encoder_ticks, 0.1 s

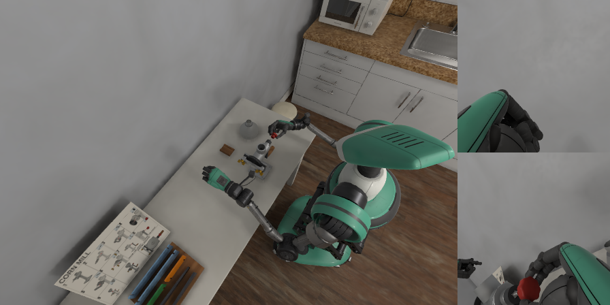R joints 3 14 6 105 106 -56 -1, 471 -116 199, -2 100 2, 96 2 27, 25, tips 15 25 124, 24 66 126, 6 65 125, -10 43 56, -22 42 51. L joints 18 24 8 122 19 -41 19, 588 299 335, 85 -12 -52, -53 -15 -83, 0, tips 21 -44 80, 17 -48 124, 6 -44 75, -10 -40 66, -22 -39 59. Torso joints 300. Base. Camera 167 568 1257, 36 -36 -86, -80 -59 -9
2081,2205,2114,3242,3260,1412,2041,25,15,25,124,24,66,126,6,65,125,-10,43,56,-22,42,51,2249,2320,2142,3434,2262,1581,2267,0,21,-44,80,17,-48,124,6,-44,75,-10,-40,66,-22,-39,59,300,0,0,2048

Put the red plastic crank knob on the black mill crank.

2086,2204,2110,3236,3261,1410,2047,11,18,47,118,22,52,122,6,57,122,-10,43,56,-21,41,51,2248,2319,2142,3433,2261,1583,2267,0,21,-44,80,17,-47,125,6,-43,75,-10,-40,67,-22,-38,60,300,0,0,2048
